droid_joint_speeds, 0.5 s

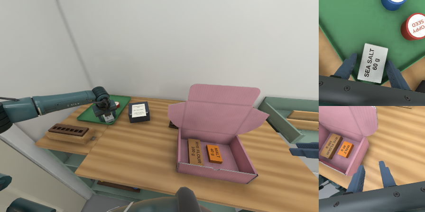R joints -18 65 41 128 -89 84 -12, 378 -356 175, 49 37 -79, 60 -80 0, 33. L joints 85 62 -99 90 -116 72 83, 535 428 23, 27 28 -92, 74 -67 1, 66. Torso joints 348. Base. Camera 115 18 470, 79 16 -60, 20 -98 0

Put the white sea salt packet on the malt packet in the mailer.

[0.00, 0.00, 0.00, 0.00, 0.00, 0.00, 0.00, 0.70, 0.00, 0.01, 0.01, 0.00, 0.01, -0.01, -0.01, 0.45, 0.000, 0.000, 0.000, 0.000]
